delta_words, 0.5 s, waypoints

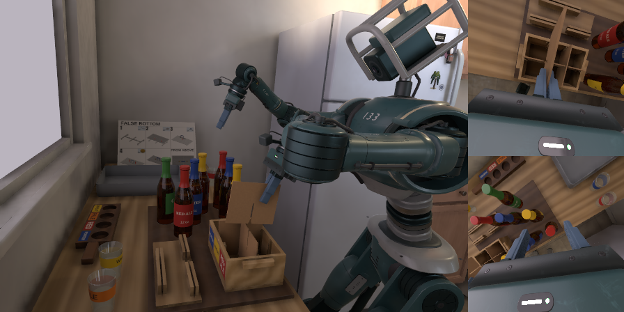R -40 144 1121, -39 92 2, 8 2 100, 69. L 94 271 713, -40 91 -10, -28 -1 96, 2. Base. Camera 1291, 1 23 97, 100 -6 0

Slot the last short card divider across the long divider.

L left 4 down 47 near 2 cw 1 close 2
